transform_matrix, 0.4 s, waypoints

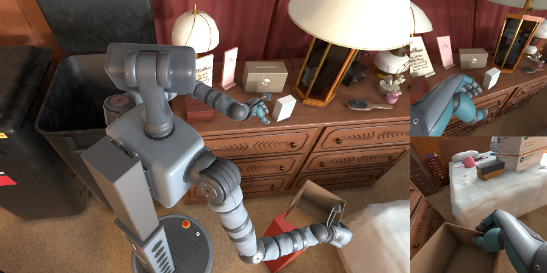R 409 -548 708, 68 18 -71, 15 -98 -10, 0, tips 15 40 124, 21 52 125, 3 52 124, -13 51 120, -26 51 109. L 497 -119 966, 44 -52 -74, -77 -64 -1, 39, tips 15 -20 125, 21 -74 126, 4 -74 126, -12 -74 122, -27 -77 109. Camera -220 -349 1696, 51 37 -77, 62 -79 3
right matrix: 0.716 0.152 0.682 0.409 0.037 -0.983 0.180 -0.548 0.698 -0.104 -0.709 0.708; gripper: 0.000; thumb: 0.015 0.040 0.124; index: 0.021 0.052 0.125; middle: 0.003 0.052 0.124; ring: -0.013 0.051 0.120; little: -0.026 0.051 0.109
left matrix: 0.467 -0.768 0.438 0.497 -0.568 -0.640 -0.517 -0.119 0.678 -0.007 -0.735 0.966; gripper: 0.039; thumb: 0.015 -0.020 0.125; index: 0.021 -0.074 0.126; middle: 0.004 -0.074 0.126; ring: -0.012 -0.074 0.122; little: -0.027 -0.077 0.109

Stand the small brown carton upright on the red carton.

right matrix: 0.715 0.152 0.682 0.409 0.035 -0.983 0.182 -0.549 0.698 -0.107 -0.708 0.673; thumb: 0.021 0.079 0.101; index: 0.019 0.028 0.112; middle: 0.004 0.044 0.120; ring: -0.012 0.047 0.119; little: -0.027 0.051 0.108
left matrix: 0.466 -0.769 0.438 0.497 -0.568 -0.640 -0.518 -0.119 0.678 -0.007 -0.735 0.931; middle: 0.004 -0.074 0.125; ring: -0.012 -0.074 0.121
